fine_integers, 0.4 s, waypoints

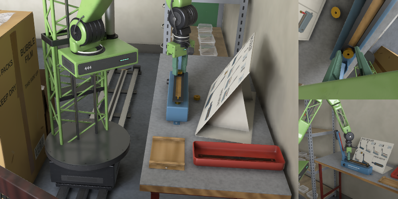R 619 141 83, 0 0 -100, 6 -100 0, 36. Base. Camera 1802 -841 757, -72 51 -46, 57 82 2
61904,14102,8342,31382,892,-34,3594,0,0,0

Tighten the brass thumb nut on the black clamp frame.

61902,14081,8443,31386,825,-32,1494,6,-24,-4
